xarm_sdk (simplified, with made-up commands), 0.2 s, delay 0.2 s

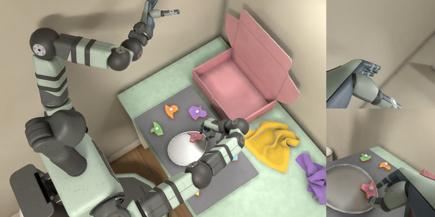R 526 -28 94, -41 -3 -91, -12 99 2, 13, tips 13 21 104, 13 57 106, 6 36 62, -8 34 55. L 565 246 646, 97 -19 15, -18 -98 -6, 81, tips 13 10 103, 18 -89 104, 3 -89 105, -11 -90 102. Camera 205 -410 1473, 16 39 -91, 85 -52 -8
right.set_servo_cartesian([526.5, -27.5, 94.4, 178.9, -24.1, -172.8])
right.set_gripper_position(136)
right.move_thumb(12.5, 21.3, 104.3)
right.move_index(12.8, 57.4, 105.7)
right.move_middle(5.7, 36.2, 62.1)
right.move_ring(-8.3, 33.8, 55.4)
left.set_servo_cartesian([565.3, 246.2, 645.9, -21.7, -80.5, -169.1])
left.set_gripper_position(850)
left.move_thumb(12.6, 10.3, 103.3)
left.move_index(17.8, -89.0, 104.3)
left.move_middle(3.3, -89.5, 105.3)
left.move_ring(-10.6, -90.1, 102.1)

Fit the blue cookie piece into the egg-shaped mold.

right.set_servo_cartesian([551.2, -73.0, 108.8, 179.3, -30.4, -189.9])
right.set_gripper_position(140)
right.move_thumb(12.6, 21.2, 104.3)
right.move_index(12.8, 57.5, 105.6)
right.move_middle(5.7, 36.3, 61.8)
right.move_ring(-8.3, 33.9, 54.9)
left.set_servo_cartesian([565.4, 245.7, 646.1, -21.8, -80.4, -169.1])
